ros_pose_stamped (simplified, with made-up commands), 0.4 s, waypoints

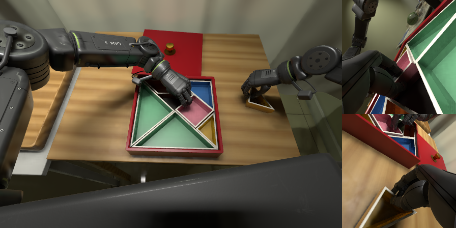R 388 -331 925, -1 -2 -100, 49 87 -2, 3, tips 13 31 105, 20 47 105, 5 47 105, -9 33 56, -18 33 50. L 391 -100 930, -26 -41 -87, 77 46 -44, 0, tips 13 -33 103, 19 -46 105, 5 -47 104, -9 -36 47, -18 -35 43. Base. Head -9 62. Camera 117 -12 1387, 46 -7 -88, -16 -99 0
right_pose: {position: {x: 0.3884, y: -0.3310, z: 0.9250}, orientation: {x: -0.253, y: -0.967, z: 0.011, w: 0.001}}
right_gripper: {position: 0.0026}
right_thumb: {thumb_x: 0.0128, thumb_y: 0.0314, thumb_z: 0.1046}
right_index: {index_x: 0.0197, index_y: 0.0467, index_z: 0.1053}
right_middle: {middle_x: 0.0053, middle_y: 0.0465, middle_z: 0.1050}
right_ring: {ring_x: -0.0086, ring_y: 0.0335, ring_z: 0.0556}
right_little: {little_x: -0.0180, little_y: 0.0328, little_z: 0.0504}
left_pose: {position: {x: 0.3912, y: -0.1002, z: 0.9297}, orientation: {x: -0.457, y: -0.853, z: 0.251, w: 0.016}}
left_gripper: {position: 0.0003}
left_thumb: {thumb_x: 0.0129, thumb_y: -0.0334, thumb_z: 0.1032}
left_index: {index_x: 0.0194, index_y: -0.0459, index_z: 0.1048}
left_middle: {middle_x: 0.0049, middle_y: -0.0467, middle_z: 0.1040}
left_ring: {ring_x: -0.0086, ring_y: -0.0358, ring_z: 0.0471}
left_little: {little_x: -0.0182, little_y: -0.0351, little_z: 0.0426}
base: {forward: 0.0000, left: 0.0000, turn_left: 0.000}
head: {pan: -0.157, tilt: 1.080}

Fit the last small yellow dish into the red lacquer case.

right_pose: {position: {x: 0.3884, y: -0.3313, z: 0.9246}, orientation: {x: -0.253, y: -0.967, z: 0.011, w: 0.002}}
right_gripper: {position: 0.0000}
right_thumb: {thumb_x: 0.0148, thumb_y: 0.0474, thumb_z: 0.0976}
right_index: {index_x: 0.0184, index_y: 0.0399, index_z: 0.1024}
right_middle: {middle_x: 0.0043, middle_y: 0.0405, middle_z: 0.1010}
right_ring: {ring_x: -0.0086, ring_y: 0.0335, ring_z: 0.0526}
right_little: {little_x: -0.0170, little_y: 0.0328, little_z: 0.0469}
left_pose: {position: {x: 0.3913, y: -0.1011, z: 0.9240}, orientation: {x: -0.457, y: -0.853, z: 0.251, w: 0.016}}
left_gripper: {position: 0.0000}
left_thumb: {thumb_x: 0.0149, thumb_y: -0.0452, thumb_z: 0.0988}
left_index: {index_x: 0.0184, index_y: -0.0388, index_z: 0.1019}
left_middle: {middle_x: 0.0045, middle_y: -0.0389, middle_z: 0.0993}
left_ring: {ring_x: -0.0088, ring_y: -0.0361, ring_z: 0.0470}
left_little: {little_x: -0.0176, little_y: -0.0343, little_z: 0.0431}
base: {forward: 0.0000, left: -0.0001, turn_left: 0.000}
head: {pan: -0.160, tilt: 1.080}
